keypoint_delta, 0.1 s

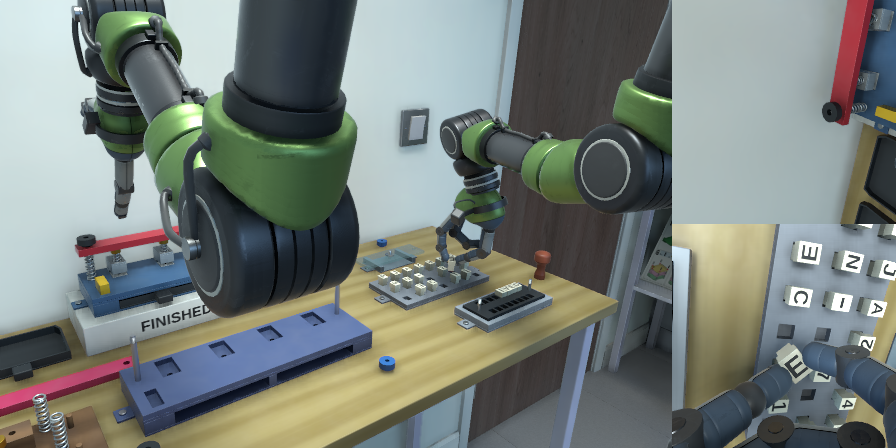R 238 394 923, -20 95 22, -75 -30 60, 0, tips 0 -4 143, 12 19 147, -12 -22 98. L -312 168 723, -48 55 68, 32 83 -45, 126, tips 0 75 145, 12 -74 147, -12 -74 147. Base. Camera 471, 1 34 94, 100 -2 0

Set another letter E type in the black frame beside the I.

R504504471507495527523491537t500504498i500490497m500500500 L500500500 B500500500
